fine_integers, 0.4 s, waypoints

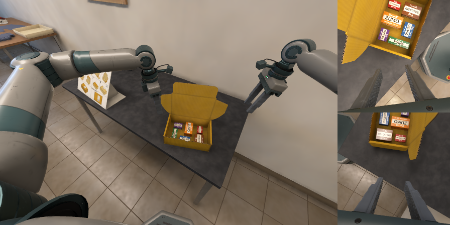R 671 -227 273, -1 17 -98, 100 6 0, 50. L 587 197 234, 3 -13 -99, -86 -50 4, 54. Base. Head 15 46. Camera 134 21 702, 67 18 -72, 26 -97 0
67052,-22661,27316,-20675,-21872,-1819,5048,58690,19739,23431,26403,-15114,1415,5410,0,0,0,2626,8029

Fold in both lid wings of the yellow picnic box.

67090,-22651,27350,-20666,-21861,-1834,5048,64042,28952,27370,22033,-20640,1896,5010,-2,1,3,2603,8027
